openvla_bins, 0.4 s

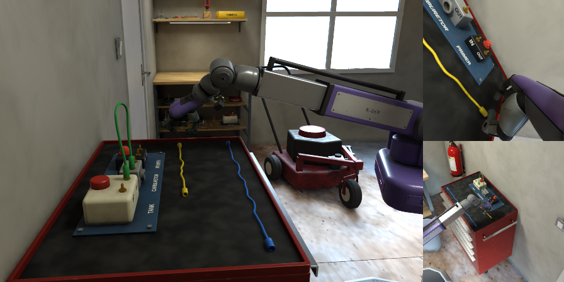R -92 -21 1076, -6 78 63, -99 2 -13, 8, tips 17 29 104, 18 67 105, 6 36 86, -9 32 79, -18 32 70. Camera 363, -1 -95 -31

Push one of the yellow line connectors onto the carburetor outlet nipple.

128 129 140 123 139 126 20 128 128 128 128 128 128 128 128 128 128 128 128 128 128 128
